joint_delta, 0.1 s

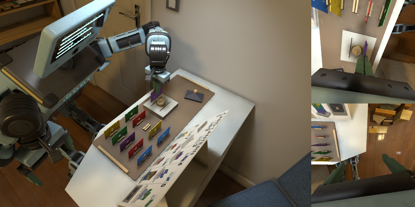R joints 164 62 -88 109 -61 115 -126, 421 -329 232, 0 0 -100, 0 -100 0, 110. L joints 145 44 -88 108 106 -99 -39, 496 199 115, 0 0 -100, -97 24 0, 1. Torso joints 230. Base. Camera 782 -450 757, -28 64 -72, 90 43 3

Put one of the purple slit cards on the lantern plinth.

R499500499501499499500500 L481518494517481512494499
